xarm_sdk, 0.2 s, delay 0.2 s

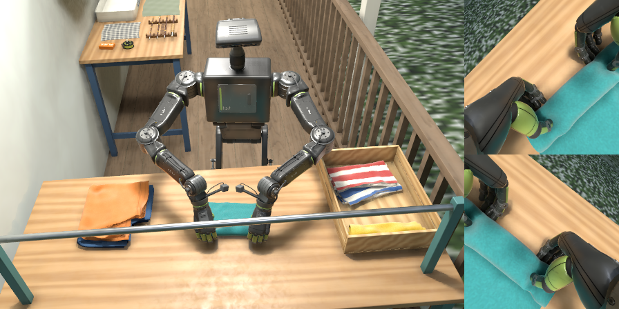R 577 -78 820, -26 10 -96, 95 20 -23, 30, tips 17 22 124, 21 65 126, 4 67 125, -13 67 122, -28 69 109. L 573 76 821, -30 -10 -95, -94 20 27, 32, tips 16 -21 124, 21 -68 126, 4 -66 125, -13 -66 122, -28 -69 109. Base. Camera 1587 90 2119, -75 -6 -66, -5 100 -3
right.set_servo_cartesian([577.0, -78.3, 820.2, -166.4, -8.5, 100.0])
right.set_gripper_position(262)
right.move_thumb(16.6, 21.5, 124.0)
right.move_index(21.0, 65.3, 125.8)
right.move_middle(4.1, 67.0, 125.3)
right.move_ring(-12.6, 66.7, 121.7)
right.move_little(-27.9, 69.0, 109.5)
left.set_servo_cartesian([573.4, 76.2, 821.0, 163.9, -8.8, -99.3])
left.set_gripper_position(280)
left.move_thumb(15.6, -20.6, 124.4)
left.move_index(20.8, -67.9, 125.5)
left.move_middle(4.0, -66.4, 125.5)
left.move_ring(-12.8, -65.9, 121.9)
left.move_little(-27.9, -68.5, 109.2)
base.move(0.0, 0.0, 0.0)

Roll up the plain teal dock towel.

right.set_servo_cartesian([573.5, -81.1, 814.5, -162.0, -8.5, 99.4])
right.set_gripper_position(196)
right.move_thumb(15.1, 21.2, 124.2)
right.move_index(21.0, 55.3, 125.0)
right.move_middle(4.1, 58.6, 125.3)
right.move_ring(-12.6, 58.3, 121.7)
right.move_little(-28.0, 59.6, 109.5)
left.set_servo_cartesian([569.7, 77.7, 815.1, 159.4, -9.5, -99.0])
left.set_gripper_position(197)
left.move_thumb(15.0, -21.6, 124.5)
left.move_index(20.8, -58.3, 125.8)
left.move_middle(4.1, -57.9, 125.4)
left.move_ring(-12.8, -55.8, 122.0)
left.move_little(-28.0, -60.1, 109.2)
